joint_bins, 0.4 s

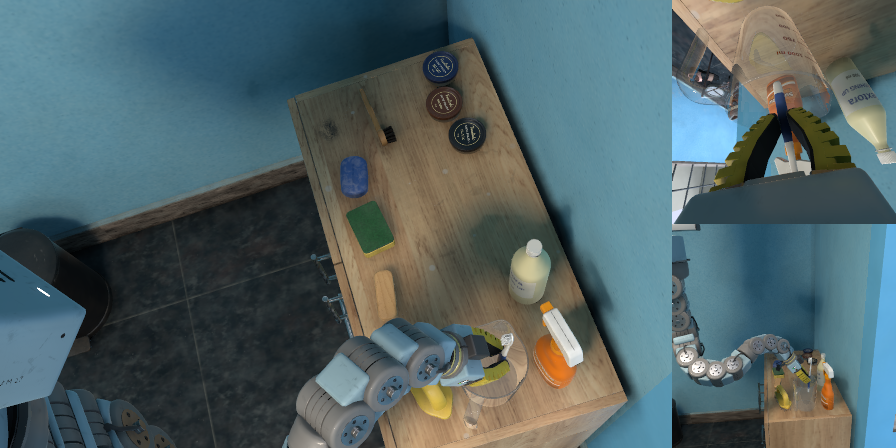R joints -13 2 26 32 35 -30 41, 665 29 154, 59 -3 -81, 6 100 0, 11. Torso joints 366. Base. Camera 548 -215 1375, -5 41 -91, 95 -25 -17

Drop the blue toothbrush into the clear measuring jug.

116 125 128 123 119 134 128 26 128 128 128 128
